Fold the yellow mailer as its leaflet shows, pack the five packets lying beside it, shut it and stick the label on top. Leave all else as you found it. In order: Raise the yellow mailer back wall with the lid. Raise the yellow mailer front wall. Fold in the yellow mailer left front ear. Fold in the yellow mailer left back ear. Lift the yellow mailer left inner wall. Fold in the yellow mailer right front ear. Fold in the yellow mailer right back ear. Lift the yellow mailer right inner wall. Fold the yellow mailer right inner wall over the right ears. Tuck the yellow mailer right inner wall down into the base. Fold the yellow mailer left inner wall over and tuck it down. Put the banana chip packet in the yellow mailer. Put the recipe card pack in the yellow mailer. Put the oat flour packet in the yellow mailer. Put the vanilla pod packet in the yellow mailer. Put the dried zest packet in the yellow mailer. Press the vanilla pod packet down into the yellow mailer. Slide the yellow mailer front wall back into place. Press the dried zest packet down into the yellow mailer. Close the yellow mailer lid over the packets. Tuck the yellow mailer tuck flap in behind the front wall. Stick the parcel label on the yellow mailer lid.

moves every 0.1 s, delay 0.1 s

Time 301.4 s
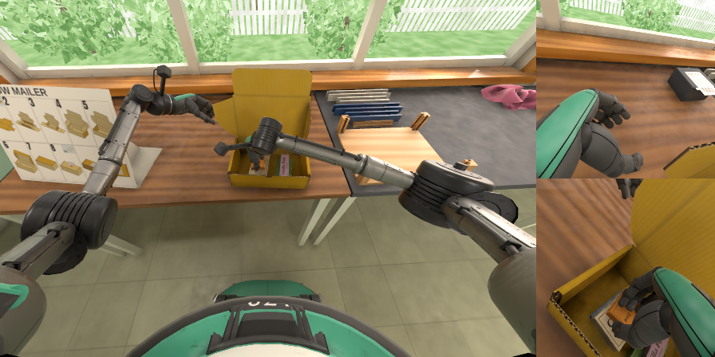C555 R485614347500600499474501596022t515528625i521564625m504565625r487566622l472569609e571568290 L447599391575566501508493401052t515487624i521420626m504420625r488419621l473417609e412575283 E500548

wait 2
R502511499i501508502 L511500501500506497500
Rm499502501 L523499502500512494500
R502512499 L528498502500514493500
R502513499i501509502 L525498499500513493500
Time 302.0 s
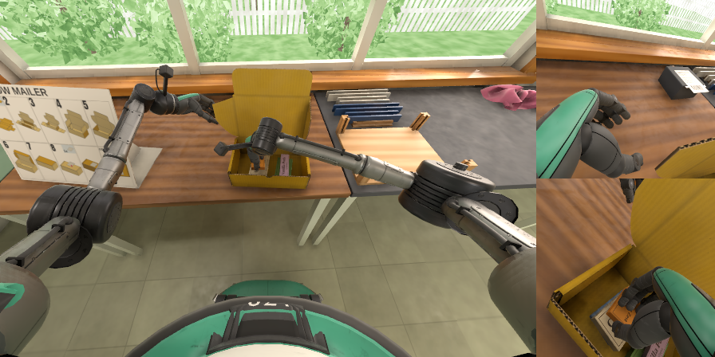C555 R485614347500600499474501596022t515528625i521564625m504566625r487566622l472569609e571568290 L452598391578563494499493400052t515487624i521420626m504420625r488419621l473417609e415574286 E500548

L515497488504509496500
Rm500502502 L504497476508504498500
Ri501510503 L502498469510504499500
L507499469510507499500t500501500
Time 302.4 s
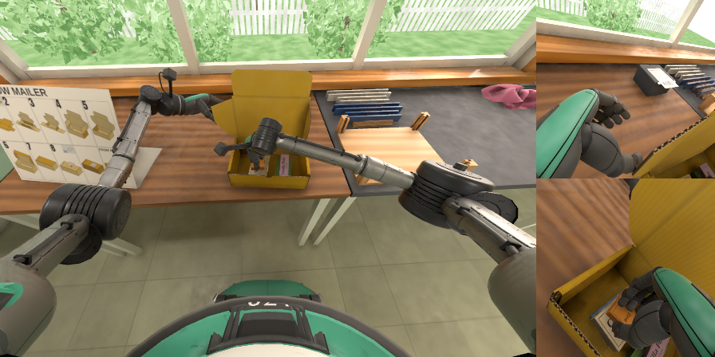C555 R485614347499600499474501596022t515528625i521564625m504565625r487566622l472569609e571568290 L459596385580559487485499401051t515486625i521420626m504420625r488419621l473417609e416577284 E500548

Ri501511503 L514498474506510500500t501502500
Ri501512502 L520496479501511500500t502504500
L525493488495510500500t504505500
L529490496491508500500t505506500
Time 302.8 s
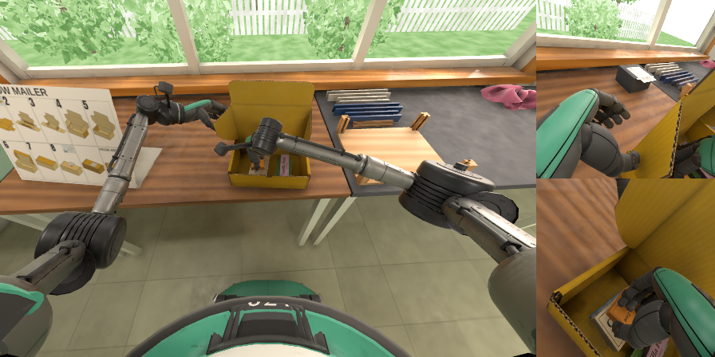C555 R485614347499600499474501596022t515528625i521563626m504565626r487566622l472569609e571568290 L464595373578560483472509404048t512483624i521420626m504420625r488419621l473417609e414583276 E500548

Ri500513502m500503501 L529489505489503499500t506505501
L526492511489496497500
L519496511491487493500t505500501
Ri501513502m500502501 L512501506494481490500t505498500
